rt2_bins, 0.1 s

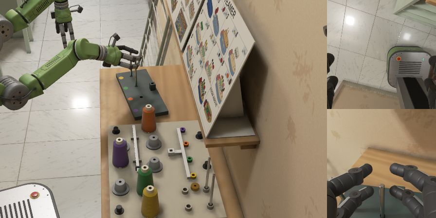R 644 -18 158, 91 9 -40, 10 -100 0, 23, tips 18 -20 146, 18 20 146, -18 19 146, -18 -20 146. L 427 310 127, 0 0 -100, 0 -100 0, 126, tips 18 74 147, 18 -74 147, -18 -74 147, -18 74 147. Base. Camera 123 -1537 1144, 31 73 -61, 92 -38 1

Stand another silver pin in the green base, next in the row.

0 128 128 128 128 128 128 209 128 128 128 128 128 128 128 128 128 128 128 128 128 128 128 128 128 128 0 128 128 128 128 128 128 128 128 128 128 128 128 128 128 128
